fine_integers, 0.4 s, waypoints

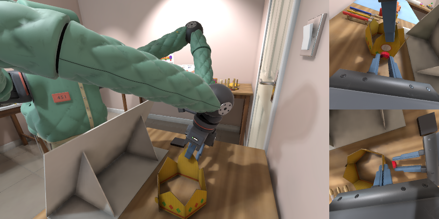R 719 181 108, -34 -10 -93, -28 96 0, 1. L 704 222 63, 22 -84 -50, -96 -28 6, 24. Base. Camera 969 -152 423, -69 64 -35, 70 72 -6
71937,18053,10829,3966,-27529,697,108,70389,22167,6307,18461,-13251,10091,2440,0,0,0

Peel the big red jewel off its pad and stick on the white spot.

71929,18038,10844,3966,-27528,701,41,70754,20762,6256,18478,-13228,10132,1516,35,-12,2
